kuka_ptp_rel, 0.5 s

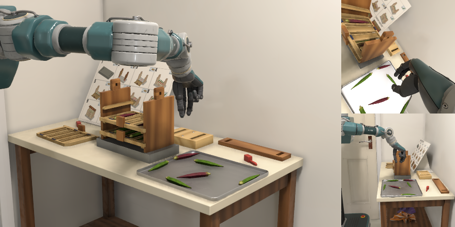R joints 104 83 -112 112 80 -50 9, 488 -334 963, -5 -10 -99, 92 38 -8, 21, tips 15 29 125, 24 65 125, 6 65 125, -10 40 66, -22 39 59. Torso joints 706. Base. Camera -656 -1294 1342, 72 64 -25, 66 -75 0

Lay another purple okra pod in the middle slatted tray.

PTP_REL {A1 -13.23, A2 -2.16, A3 -0.91, A4 -23.59, A5 45.04, A6 2.34, A7 -71.53}
GRIP(21.3)
